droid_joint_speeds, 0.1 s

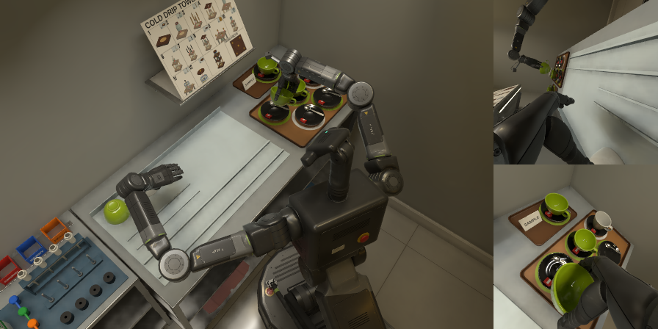R joints 132 12 -118 51 -70 87 -90, 665 -120 178, -13 35 -93, 55 -75 -36, 96, tips 15 -8 124, 21 110 122, 4 104 126, -13 102 122, -27 100 104. L joints 59 89 -32 84 131 -80 -103, 471 490 122, 51 -4 -86, -1 100 -5, 96, tips 15 20 119, 21 -110 123, 4 -114 121, -12 -115 117, -28 -111 98. Torso joints 152. Base. Camera -336 513 1284, 53 -24 -81, -42 -91 0

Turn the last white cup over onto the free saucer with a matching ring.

[-0.15, -0.44, -0.31, -0.43, -0.35, 0.09, 0.11, 0.11, 0.000, 0.000, 0.000, 0.000, 0.000, 0.000, 0.000, 0.000, 0.000, 0.000, 0.000, 0.000, 0.000, 0.000, 0.000, 0.14, -0.23, 0.06, -0.37, -0.39, -0.37, 0.07, 0.00, 0.000, 0.000, 0.000, 0.000, 0.000, 0.000, 0.000, 0.000, 0.000, 0.000, 0.000, 0.000, 0.000, 0.000, 0.000, 0.000, 0.000, 0.000, 0.00]
